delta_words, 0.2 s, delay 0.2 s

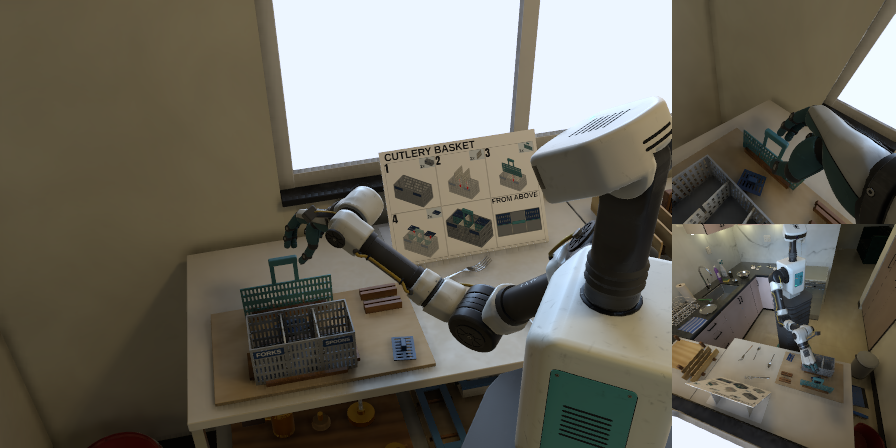R -148 902 1230, -43 90 -2, -47 -20 86, 37, tips 15 21 124, 24 73 126, 7 73 125, -10 40 66, -21 39 60. Base. Camera 1129, -4 56 83, 100 7 0

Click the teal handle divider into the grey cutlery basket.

R left 36 down 18 away 39 tipnear 13 cw 15 tipleft 10 close 1t500500500i500500499m500500500r500500500l501500499 B500500500
